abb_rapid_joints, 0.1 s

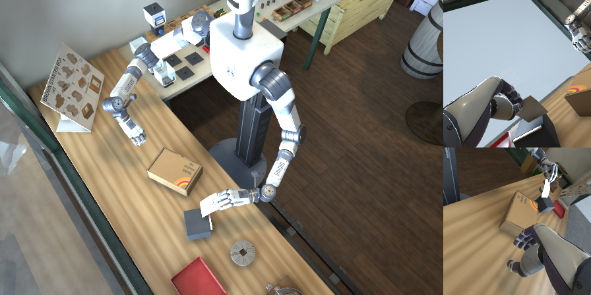R joints 50 34 -56 77 86 -80 -73, 543 -170 949, 2 -11 -99, -23 97 -12, 36, tips 15 21 124, 21 72 125, 4 72 125, -12 73 122, -27 75 109. L joints -21 16 27 97 119 -52 -98, 447 345 962, 72 -38 -58, -51 27 -82, 0, tips 15 -44 123, 21 -55 125, 5 -56 124, -13 -50 121, -27 -53 110. Torso joints 845. Base. Camera 755 719 2244, -33 -39 -86, -78 63 2
T_ROB_R: MoveAbsJ [49.9,34.5,-56.4,76.8,86.0,-80.5,-73.2], vmax, fine, tool0;
T_ROB_R: g_MoveTo 36.2;
T_ROB_R: Set_thumb [15.3,21.0,124.5];
T_ROB_R: Set_index [20.7,72.1,125.2];
T_ROB_R: Set_middle [4.0,72.3,125.4];
T_ROB_R: Set_ring [-12.3,72.9,121.6];
T_ROB_R: Set_little [-27.4,75.3,109.4];
T_ROB_L: MoveAbsJ [-20.5,16.0,26.8,96.8,119.2,-52.0,-97.8], vmax, fine, tool0;
T_ROB_L: g_MoveTo 0.0;
T_ROB_L: Set_thumb [15.3,-44.2,123.1];
T_ROB_L: Set_index [20.5,-54.8,124.8];
T_ROB_L: Set_middle [4.5,-55.7,124.3];
T_ROB_L: Set_ring [-12.6,-50.4,120.6];
T_ROB_L: Set_little [-27.4,-53.2,109.5];
Set_torso [845.4];
Set_base [0.0,0.0,0.0];

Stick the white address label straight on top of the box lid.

T_ROB_R: MoveAbsJ [50.3,33.7,-56.8,77.2,85.4,-80.5,-71.9], vmax, fine, tool0;
T_ROB_R: g_MoveTo 36.7;
T_ROB_R: Set_index [20.8,71.7,125.3];
T_ROB_R: Set_middle [4.0,72.4,125.5];
T_ROB_R: Set_ring [-12.3,72.6,121.7];
T_ROB_R: Set_little [-27.5,75.3,109.4];
T_ROB_L: MoveAbsJ [-20.0,16.3,27.4,95.1,120.1,-53.1,-98.2], vmax, fine, tool0;
T_ROB_L: Set_thumb [15.9,-51.3,120.0];
T_ROB_L: Set_index [20.2,-47.4,122.0];
T_ROB_L: Set_middle [4.5,-52.0,123.3];
T_ROB_L: Set_ring [-12.5,-50.2,120.5];
T_ROB_L: Set_little [-27.4,-53.1,109.5];
Set_base [0.0,-24.7,-0.2];
